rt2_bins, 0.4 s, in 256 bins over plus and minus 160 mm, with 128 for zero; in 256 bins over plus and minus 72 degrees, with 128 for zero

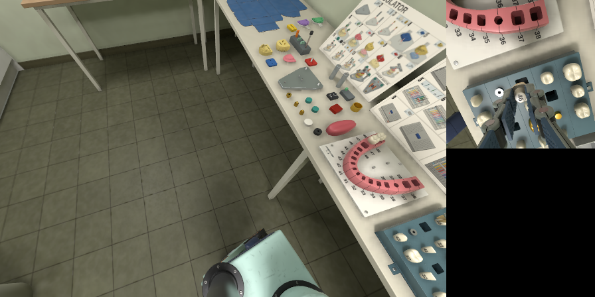R 502 -32 138, 0 0 -100, 96 -29 0, 16. Base. Camera -48 192 614, 24 43 -87, 87 -49 0

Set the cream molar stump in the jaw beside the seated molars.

0 145 203 135 128 128 82 233 128 128 128
